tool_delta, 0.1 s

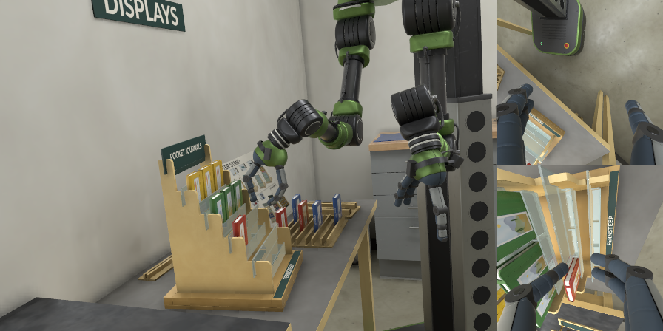R 7 276 1151, -28 95 -12, 93 24 -27, 31, tips 0 -25 145, 12 23 146, -12 23 146. L 337 298 925, -5 97 26, 19 26 -95, 126, tips 0 75 145, 12 -74 147, -12 -74 147. Base. Camera 504, -2 16 99, 99 11 0

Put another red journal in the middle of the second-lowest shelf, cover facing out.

R573514495498504501501t500500500i500500500m500501500 L500500500500500500500 B500500500
